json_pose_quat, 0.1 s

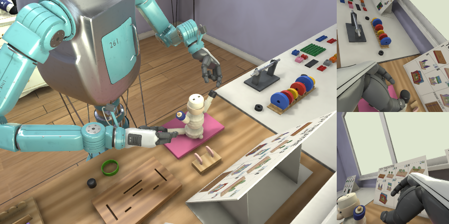R 412 -217 912, 40 81 -43, 91 -30 28, 27, tips 15 17 124, 15 76 125, 6 43 74. L 481 56 936, 34 -83 -44, -62 -55 56, 27, tips 15 -18 124, 15 -76 125, 7 -43 74. Base. Camera 612 -671 1460, -29 67 -68, 92 38 -2
{"right": {"position": [0.412, -0.217, 0.912], "rotation": [0.206, -0.640, -0.553, -0.493], "gripper": 0.027, "thumb": [0.015, 0.017, 0.124], "index": [0.015, 0.076, 0.125], "middle": [0.006, 0.043, 0.074]}, "left": {"position": [0.481, 0.056, 0.936], "rotation": [0.421, 0.822, -0.215, 0.317], "gripper": 0.027, "thumb": [0.015, -0.018, 0.124], "index": [0.015, -0.076, 0.125], "middle": [0.007, -0.043, 0.074]}, "base": [0.000, 0.000, 0.000]}

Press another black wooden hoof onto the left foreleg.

{"right": {"position": [0.408, -0.252, 0.921], "rotation": [0.148, -0.677, -0.512, -0.507], "middle": [0.006, 0.043, 0.073]}}
